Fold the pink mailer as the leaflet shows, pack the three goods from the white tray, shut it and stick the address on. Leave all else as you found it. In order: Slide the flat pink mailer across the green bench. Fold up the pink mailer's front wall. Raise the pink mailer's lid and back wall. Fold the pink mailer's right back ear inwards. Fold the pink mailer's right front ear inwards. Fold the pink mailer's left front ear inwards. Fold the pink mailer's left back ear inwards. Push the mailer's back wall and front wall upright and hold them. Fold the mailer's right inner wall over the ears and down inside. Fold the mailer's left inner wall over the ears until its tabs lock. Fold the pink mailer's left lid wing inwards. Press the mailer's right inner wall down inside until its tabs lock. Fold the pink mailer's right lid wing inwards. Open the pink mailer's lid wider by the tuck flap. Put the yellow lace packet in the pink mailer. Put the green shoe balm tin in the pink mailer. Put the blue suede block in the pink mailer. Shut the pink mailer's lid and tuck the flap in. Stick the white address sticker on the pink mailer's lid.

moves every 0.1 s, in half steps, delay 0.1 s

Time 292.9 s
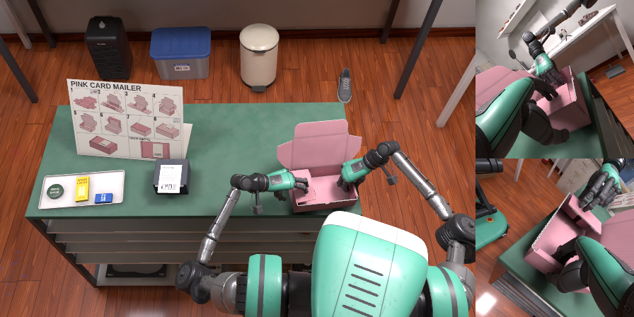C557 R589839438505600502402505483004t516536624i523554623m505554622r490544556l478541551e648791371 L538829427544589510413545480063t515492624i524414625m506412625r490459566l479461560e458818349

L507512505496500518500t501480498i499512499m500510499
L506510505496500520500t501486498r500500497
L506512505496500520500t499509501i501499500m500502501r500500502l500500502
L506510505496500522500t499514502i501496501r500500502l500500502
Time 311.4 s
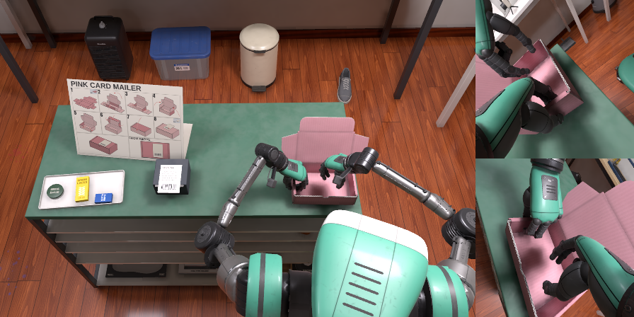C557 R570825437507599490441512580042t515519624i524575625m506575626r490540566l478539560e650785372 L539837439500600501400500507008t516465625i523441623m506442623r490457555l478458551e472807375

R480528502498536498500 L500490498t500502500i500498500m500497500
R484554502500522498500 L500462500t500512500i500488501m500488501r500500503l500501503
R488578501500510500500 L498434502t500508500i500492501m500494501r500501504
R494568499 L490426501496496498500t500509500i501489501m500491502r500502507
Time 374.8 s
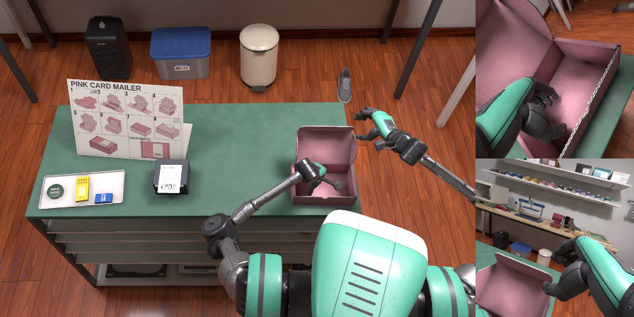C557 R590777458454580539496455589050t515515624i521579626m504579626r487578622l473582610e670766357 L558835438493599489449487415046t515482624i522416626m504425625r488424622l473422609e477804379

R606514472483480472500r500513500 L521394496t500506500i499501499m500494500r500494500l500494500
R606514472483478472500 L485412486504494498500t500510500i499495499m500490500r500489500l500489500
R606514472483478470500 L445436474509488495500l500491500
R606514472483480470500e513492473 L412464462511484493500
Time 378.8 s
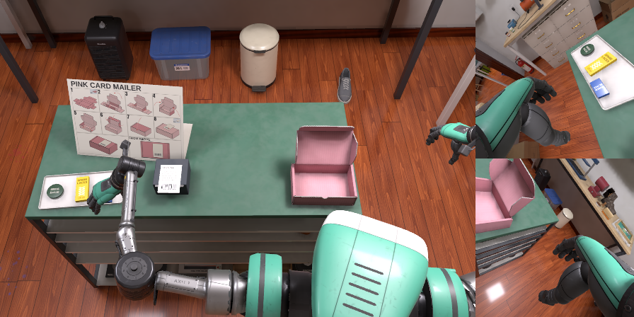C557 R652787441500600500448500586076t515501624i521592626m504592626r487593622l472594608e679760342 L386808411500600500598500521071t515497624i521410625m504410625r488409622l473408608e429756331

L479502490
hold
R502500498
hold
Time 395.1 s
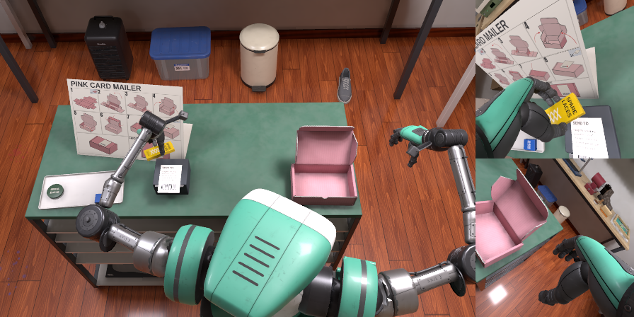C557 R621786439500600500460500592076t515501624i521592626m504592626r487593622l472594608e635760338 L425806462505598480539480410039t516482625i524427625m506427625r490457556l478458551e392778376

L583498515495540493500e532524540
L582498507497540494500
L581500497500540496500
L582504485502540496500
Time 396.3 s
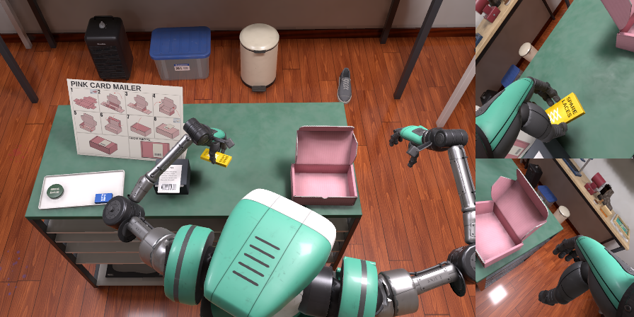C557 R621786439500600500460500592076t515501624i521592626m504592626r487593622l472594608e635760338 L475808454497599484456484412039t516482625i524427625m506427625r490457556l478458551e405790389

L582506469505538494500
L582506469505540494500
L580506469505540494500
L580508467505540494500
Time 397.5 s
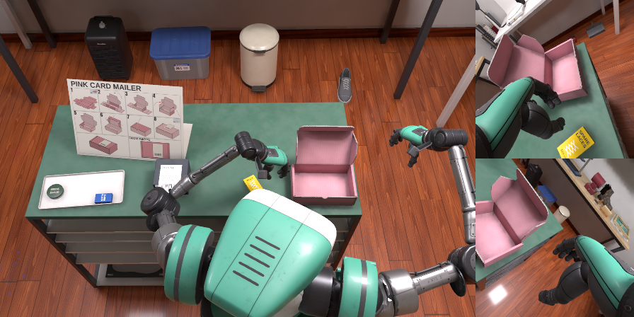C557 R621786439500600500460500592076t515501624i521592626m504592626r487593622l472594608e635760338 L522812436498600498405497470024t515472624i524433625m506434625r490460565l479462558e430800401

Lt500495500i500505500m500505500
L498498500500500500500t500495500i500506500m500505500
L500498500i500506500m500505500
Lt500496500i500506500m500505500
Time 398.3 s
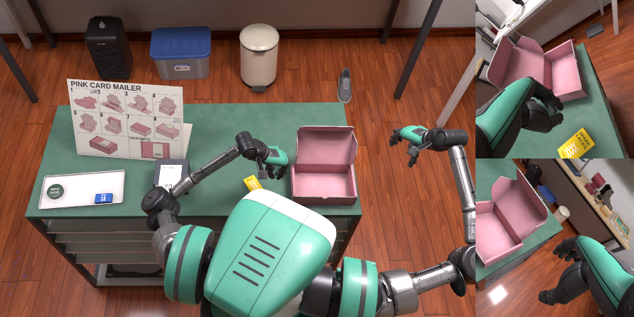C557 R621786439500600500460500592076t515501624i521592626m504592626r487593622l472594608e635760338 L522812436498600498405497470001t515462624i524447626m506446625r490460566l479461560e430800401

L444540518502480498500t500514500i500485500m500484500
L425558524502474498500t500517500i500484500m500483500
L425566522504472496500t500518500i499483500m500482500
L448578514504480498500t500518500i500480500m500482500
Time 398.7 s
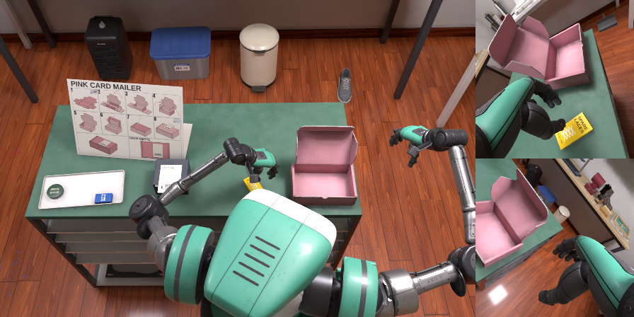C557 R621786439499600500460500592076t515501624i521592626m504592626r487593622l472594608e635760338 L511821440499600499410499457032t515478625i524431626m506428625r490460566l479461560e421802395

L475590505t500516500i500481500m500485500
L494572501
L498538502
L500512500
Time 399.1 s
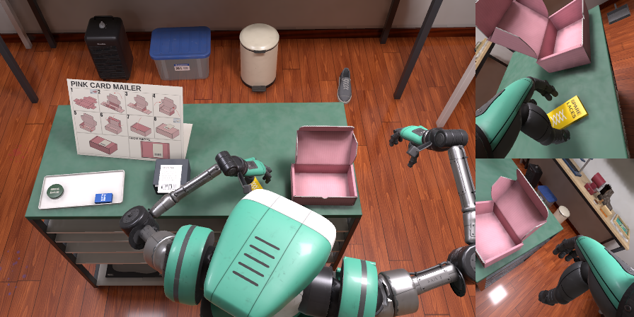C557 R621786439499600500460500592076t515501624i521592626m504592626r487593622l472594608e635760338 L506836441500600500413500451069t515495625i524411626m506411625r490460566l479461560e414805387

L500506498m500499500
L500506498
L500506500
L500506500
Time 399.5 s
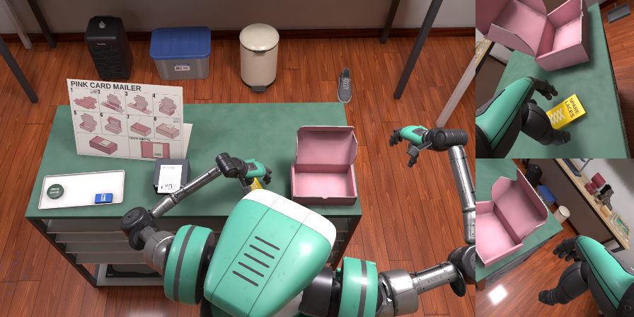C557 R621786439500600500460500592076t515501624i521592626m504592626r487593622l472594608e635760338 L506837441500600500413500451071t515496625i524410626m506410625r490460566l479461560e414806387

L500506500
L500506500
L500508500
L500508498
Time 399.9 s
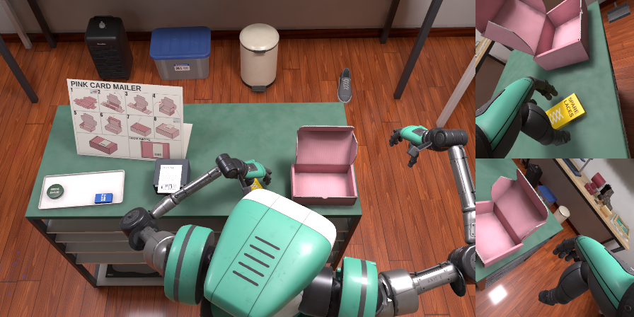C557 R621786439500600500460500592076t515501624i521592626m504592626r487593622l472594608e635760338 L506839442500600500413500452071t515496625i524410626m506410625r490460566l479461560e414806386

L500508498
L500506500
L500506502
L500506500
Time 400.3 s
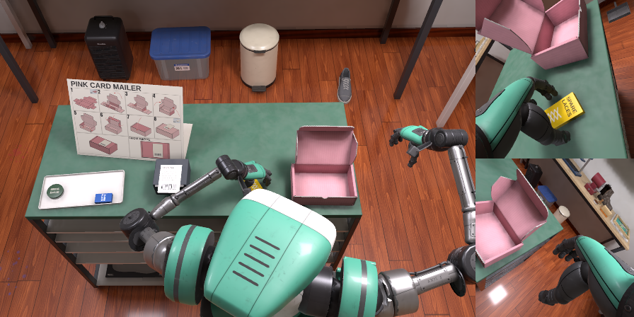C557 R621786439500600500460500592076t515501624i521592626m504592626r487593622l472594608e635760338 L506841441500600500413500451071t515496625i524410626m506410625r490460566l479461560e414806386

L500506500
L500506500
L500506500
L500506498
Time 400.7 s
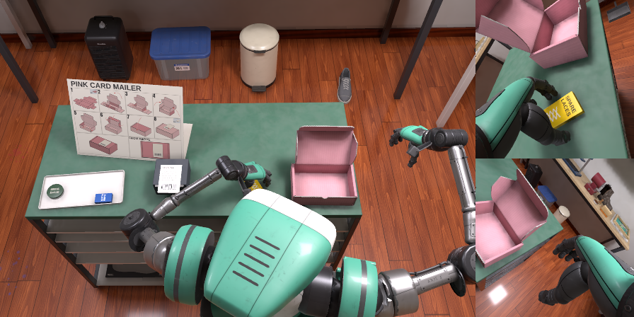C557 R621786439500600500460500592076t515501624i521592626m504592626r487593622l472594608e635760338 L506842442500600500413500451071t515496625i524410626m506410625r490460566l479461560e414807386

hold
hold
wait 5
L498502498
L496504498t500498500i500501500m500503500
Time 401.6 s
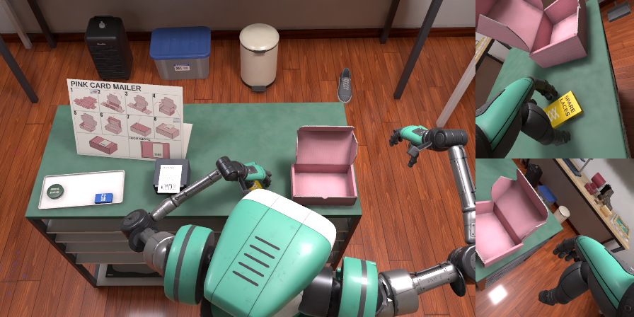C557 R621786439500600500460500592076t515501624i521592626m504592626r487593622l472594608e635760338 L506842441500600500413500451071t515496625i524410626m506410625r490460566l479461560e414807385

Lt500496500i500503500m500505500
Lt500496500
Lt500496500m500505500
L498504500t500496500i500503500m500505500
Lt500496500m500505500
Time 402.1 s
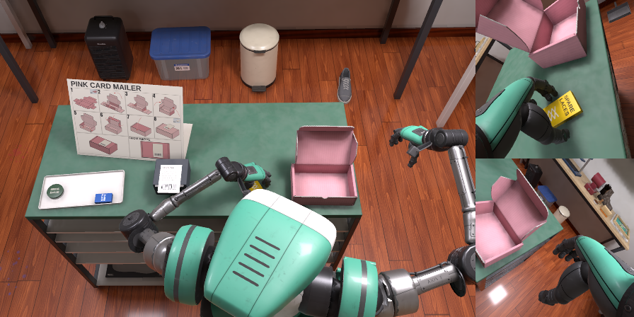C557 R621786439500600500460500592076t515501624i521592626m504592626r487593622l472594608e635760338 L506843441500600501413501451065t515492625i524411626m506414625r490460566l479461560e414807385

Lt500496500i500504500m500505500
Lt500496500m500505500
Li500504500m500505500
Lt500496500i500504500m500505500
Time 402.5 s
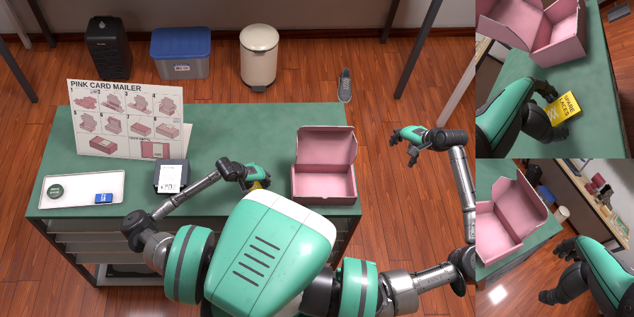C557 R621786439500600500460500592076t515501624i521592626m504592626r487593622l472594608e635760338 L506843441500600501413501451058t515489625i524412626m506419625r490460566l479461560e414807385

Li500504500m500505500
Lt500496500i500505500m500505500
Lm500505500
Lt500496500i500505500m500505500
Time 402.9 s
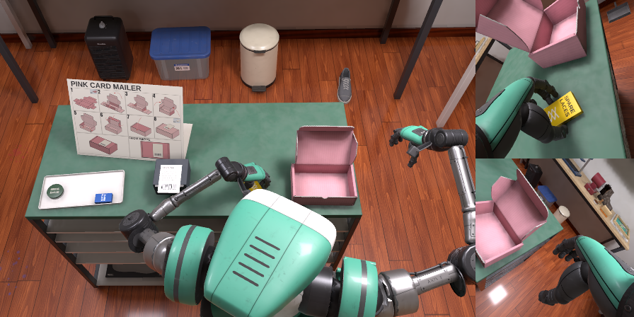C557 R621786439500600500460500592076t515501624i521592626m504592626r487593622l472594608e635760338 L506843441500600501413500451051t515486625i524414625m506425625r490460566l479461560e414807385

Lt500496500i500505500m500505500
Lt500501500i500505500m500499500
Li500505500
Li500505500
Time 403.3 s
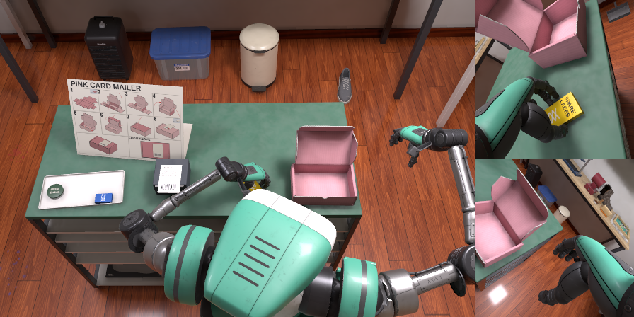C557 R621786439500600500460500592076t515501624i521592626m504592626r487593622l472594608e635760338 L506843441500600501413500451048t515486625i524418625m506427625r490460566l479461560e414807385

hold
Li499505500
Li499505500
Li500505500
Li500505500
Li500505500
Li500506500
hold
Li500506500
Li500506500
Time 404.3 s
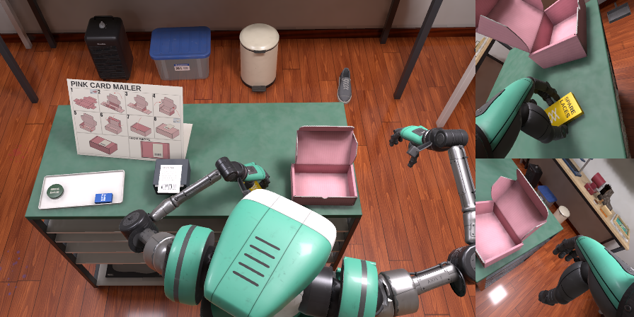C557 R621786439500600500460500592076t515501624i521592626m504592626r487593622l472594608e635760338 L506842441501600501413501451046t515486625i524424626m506426625r490460566l479461560e414807385

Li499507500
Li499507500
Li499508499
Li500509499
Lt500497500i500504499m500501500
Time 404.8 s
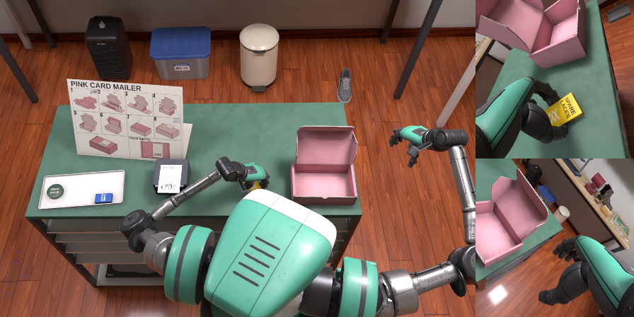C557 R621786439500600500460500592076t515501624i521592626m504592626r487593622l472594608e635760338 L506842441501600501413501451044t515487625i524428626m506426625r490460566l479461560e414807385

Lt500491499i499505499m500503499r500500499l500499499
Lt501486499i499506499m500505499r500500497l501500497
Lt501486498i499507498m500505499
Lt501486498i499509498m500505499r500500497l501500497
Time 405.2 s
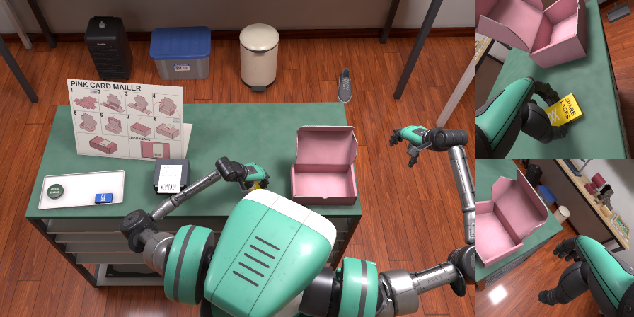C557 R621786439500600500460500592076t515501624i521592626m504592626r487593622l472594608e635760338 L506842441500600501413501451041t515485625i524430626m506428625r490460565l479461558e414807385

Li499510498r500500497l501500497
hold
Lt502488498r500500497l500500498
hold
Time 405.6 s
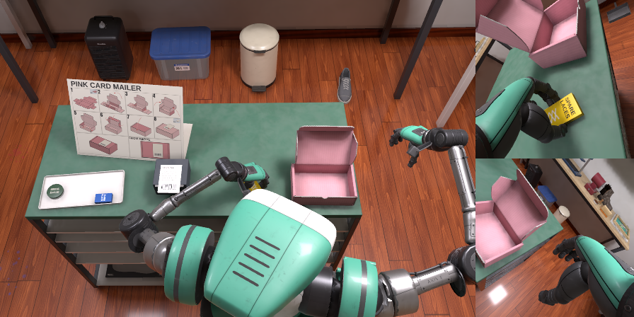C557 R621786439500600500460500592076t515501624i521592626m504592626r487593622l472594608e635760338 L506842441500600501413501451040t515484624i524430626m506429625r490460561l479461555e414807385

Lr500499497l500499498
hold
hold
L498488500r500499498l500499499
L498466500
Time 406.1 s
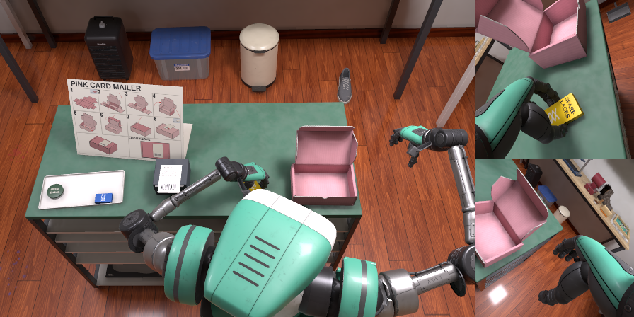C557 R621786439500600500460500592076t515501624i521592626m504592626r487593622l472594608e635760338 L506842441500600501413501451040t515484624i524430626m506429625r490459558l479460552e414807385

L498428502500500500500
L500402500
L510396497500502500500r500499499l500499499
L527406493500508500500
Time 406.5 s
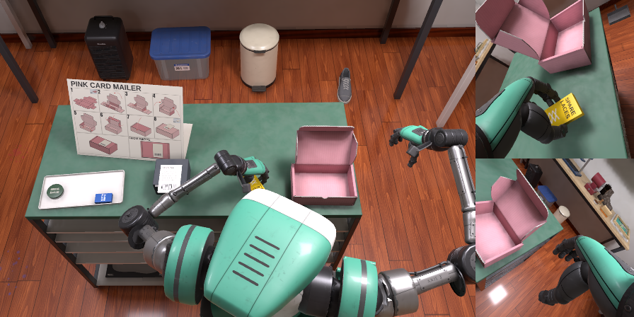C557 R621786439500600500460500592076t515501624i521592626m504592626r487593622l472594608e635760338 L505830441500600500413500452040t515485624i524430626m506429625r490459557l478459552e414804388

L552436484498520500500
L575464476498532500500
L590486472500538500500
L596490471500540500500
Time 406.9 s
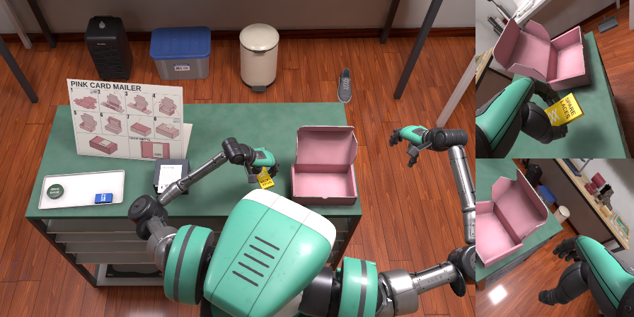C557 R621786439500600500460500592076t515501624i521592626m504592626r487593622l472594608e635760338 L515816438500600500407500463040t515485624i524430626m506429625r490458556l478458551e422802396

L597494479500536500500
L600496491500532500500
L601504512500526500500
L604510528500520500500
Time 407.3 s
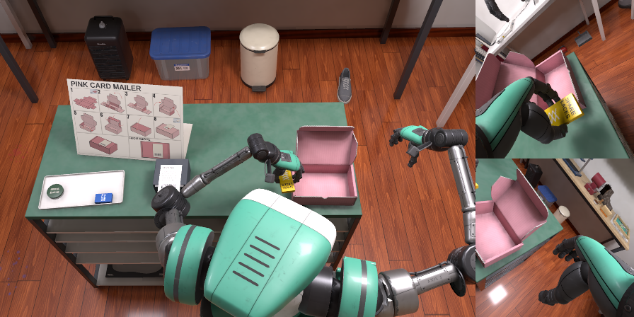C557 R621786439500600500460500592076t515501624i521592626m504592626r487593622l472594608e635760338 L534815434500600500401500488040t515485624i524430626m506429625r490458556l478458551e440802404

L602512538502516498500
L596510539502514498500
L562506525502510498500
hold
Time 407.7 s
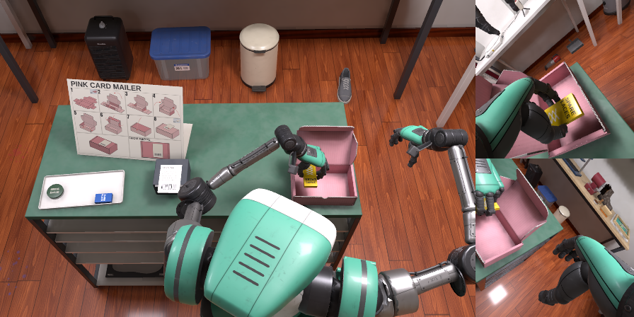C557 R621786439500600500460500592076t515501624i521592626m504592626r487593622l472594608e635760338 L555817440499600500400499502040t515485624i524430626m506429625r490458556l478458551e461797408

L500500502
hold
hold
hold
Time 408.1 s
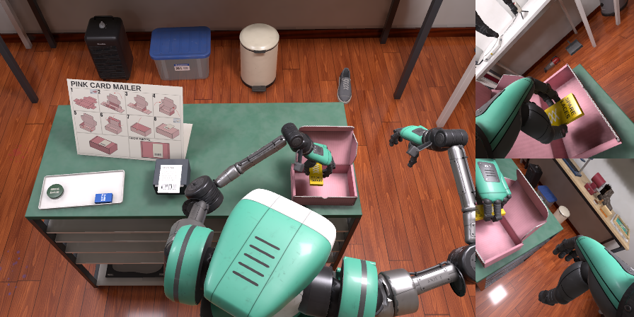C557 R620786439500600500460500592076t515501624i521592626m504592626r487593622l472594608e635760338 L558817441500600500400500504040t515485624i524430626m506429625r490458556l478458551e464796408

hold
L500500502
hold
L500498502
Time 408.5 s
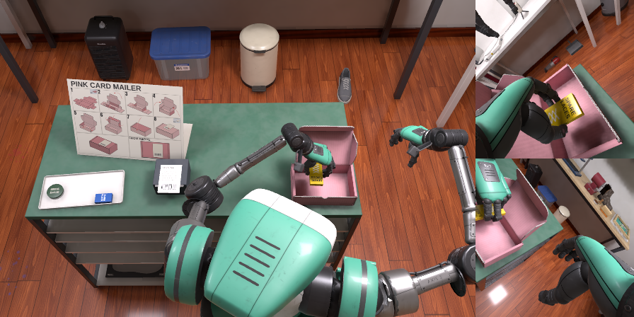C557 R621786439500600500460500592076t515501624i521592626m504592626r487593622l472594608e635760338 L558818441500600500400500503040t515485624i524430626m506429625r490458556l478458551e464796408

hold
hold
hold
L498530498
L496558496
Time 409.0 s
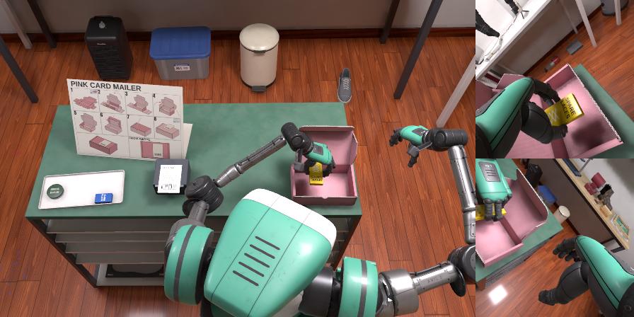C557 R621786439500600500460500592076t515501624i521592626m504592626r487593622l472594608e635760338 L558817441500600500400500503040t515485624i524430626m506429625r490458556l478458551e464796408

L496572496
L498562498t503487498r499499500
L498558498
L498556500
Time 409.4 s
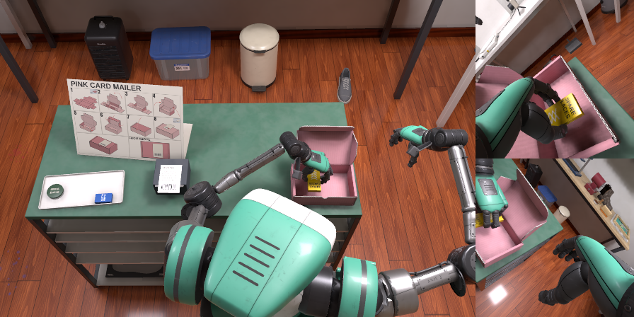C557 R621786439500600500460500592076t515501624i521592626m504592626r487593622l472594608e635760338 L558830441500600500400500503040t516485624i524430626m506429625r490458556l478458551e462801406

L500544500
L500532500
L500524498
L500522498t500490499i499507499m500503499
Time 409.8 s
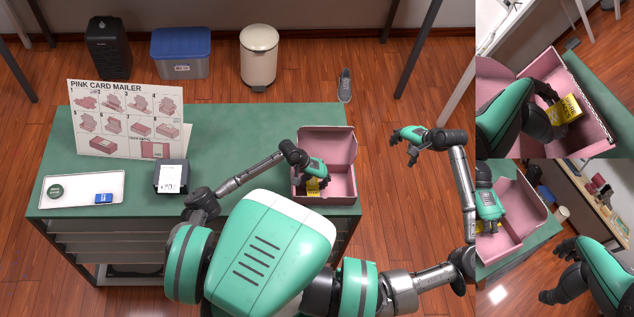C557 R621786439500600500460500592076t515501624i521592626m504592626r487593622l472594608e635760338 L558839441500600500400500503040t517485624i524430626m506430625r490457556l478458551e462805404

L500514500t500497500i500502500m500501500
Lt500501500i500499500m500499500
Li500498500m500498500
Lt501501500i500497500m500498500
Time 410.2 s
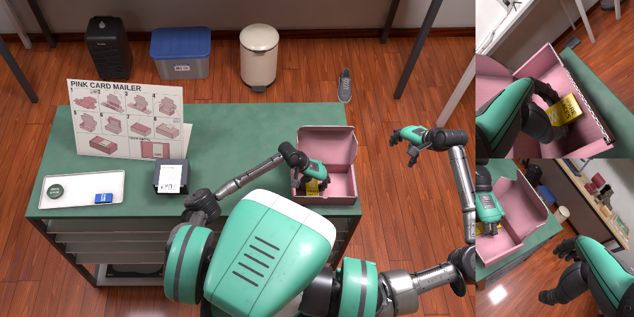C557 R621786439500600500460500592076t515501624i521592626m504592626r487593622l472594608e635760338 L558841441501600500400501503042t516486624i524430626m506429625r490457556l478458551e462806403

Lt501502500i500497500m500497500
Lt500505500i500492500m500493500r500501501l500501501
Li499487500m500492500r500500503
Lt499501500i499486499r500501504l500501504
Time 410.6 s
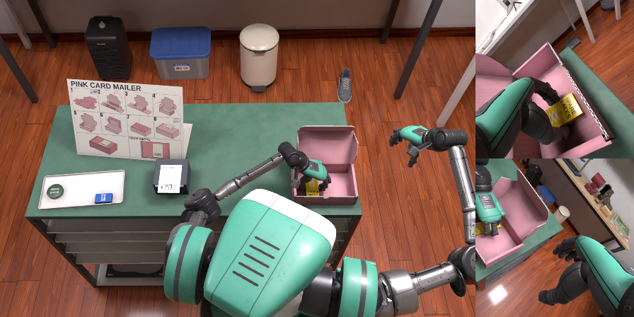C557 R621786439500600500460500592076t515501624i521592626m504592626r487593622l472594608e635760338 L558842441501600500400501503050t517490624i524427625m506424625r490458557l478459551e462806403

Lt499498500i499488499r501503504l501501503
Lt499496500i500492499r500502506l501501506
Lt499497500i500496500
Lt499497500r500500505l501501505
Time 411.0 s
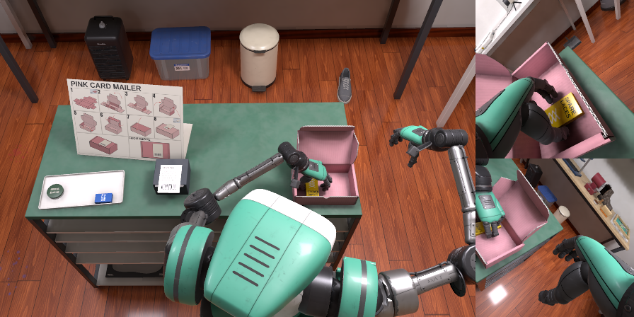C557 R621786439500600500460500592076t515501624i521592626m504592626r487593622l472594608e635760338 L558842441501600500400501503057t516489624i523413624m506420625r490460563l478460556e462806403

Lt500493500i500505501m500502501r500500501l500500502
Lt500489499i500508501m500504500r500499498l500500498
Lt500488499i500509501m500505500r500500497l501500497
Lt500493499i500508500m500503499r500500497l501499497
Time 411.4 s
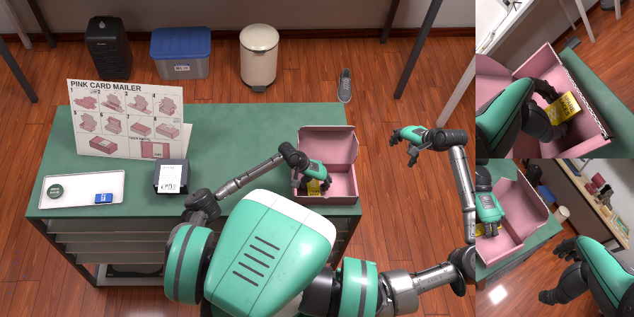C557 R621786439500600500460500592076t515501624i521592626m504592626r487593622l472594608e635760338 L558842441501600500400501503047t516481624i523416625m506422625r490459564l478461558e462806403

Lt499508501i500503500m500496501r500500502l500500502
L496504500t499510501i500502500r500500502l500500502
L496492500t499510501m500496501l500501503
L498472500t500503500i500502500m500497500r500500502e497484512
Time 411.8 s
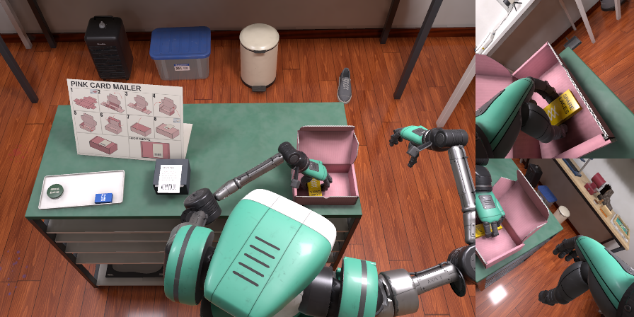C557 R621786439500600500460500592076t515501624i521592626m504592626r487593622l472594608e635760338 L558842441501600500400501503052t515487625i524418626m506420625r490460565l479461558e462806403

L500440500m500499500
L500408500i500500499
L488394497500498500500t500499500i500499500m500501500
L469402488500496500500
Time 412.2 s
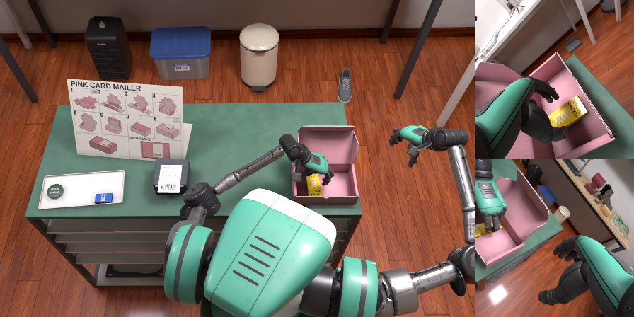C557 R621786439500600500460500592076t515501624i521592626m504592626r487593622l472594608e635760338 L558828441500600501400500503054t515488625i523420625m506418626r490460566l479461559e462802406

L440428477498490500500
L415458466498486500500
L397480464498484500500t500506500i500494500m500494500
L391488471500484500500t500508500i500492500m500492500
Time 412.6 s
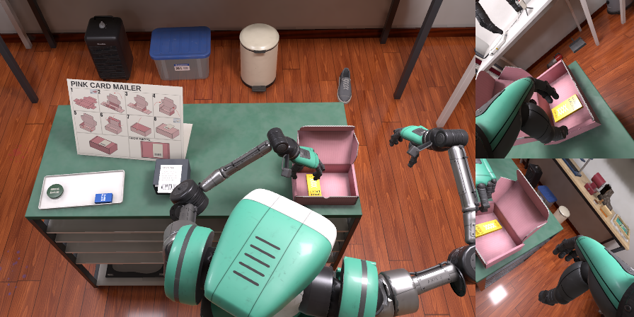C557 R621786439499600500460500592076t515501624i521592626m504592626r487593622l472594608e635760338 L545815436501600501400501496054t515487625i524419626m506419626r490460566l479461559e452800407

L389490487500484500500
L388490509500480496500
L388490527501480494500
L387492537501480492500
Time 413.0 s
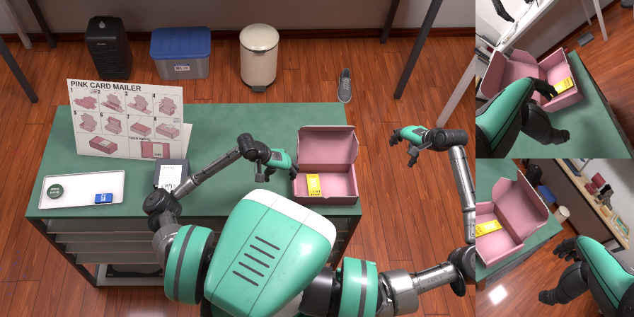C557 R621786439499600500460500592076t515501624i521592626m504592626r487593622l472594608e635760338 L522813435503600502402503483069t515495625i524411626m506411626r490460566l479461559e431802401

L389492538503480492500
L389490538503480492500
L391490536503480494500
L391490538503480494500
